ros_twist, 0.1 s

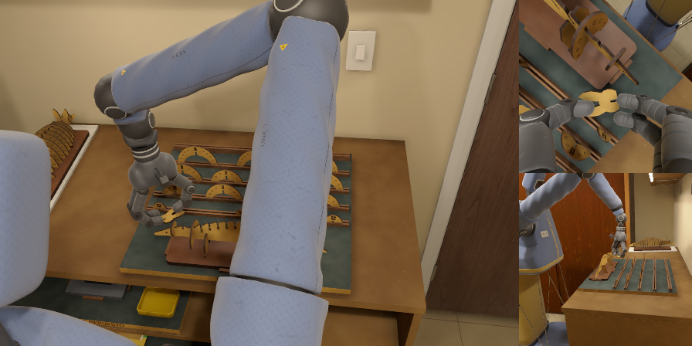R 647 68 61, -8 -13 -99, -62 78 -5, 31, tips 0 -28 159, 15 26 160, -15 24 160. Base. Camera -147 -307 905, 75 14 -65, 15 -99 -4

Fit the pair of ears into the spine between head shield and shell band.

twist: {linear: {x: -0.004, y: -0.005, z: 0.161}, angular: {x: 0.00, y: 0.00, z: 0.00}}
gripper: {position: 0.016}
thumb: {thumb_x: 0.000, thumb_y: 0.000, thumb_z: 0.000}
index: {index_x: 0.000, index_y: 0.000, index_z: 0.000}
middle: {middle_x: 0.000, middle_y: 0.000, middle_z: 0.000}
cmd_vel: {linear: {x: 0.000, y: 0.000}, angular: {z: 0.00}}
